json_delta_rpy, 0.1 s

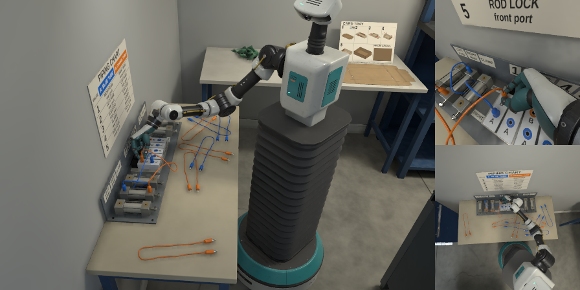R 592 -374 936, 31 55 -77, 84 -54 -4, 0, tips 15 37 124, 16 59 125, 6 45 62, -10 43 56, -22 42 51. Base. Camera 1092 662 1864, -53 -58 -61, -75 66 2

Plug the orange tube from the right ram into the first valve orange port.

{"arm": {"position": {"x": 0.5, "y": -0.4, "z": 2.7}}}
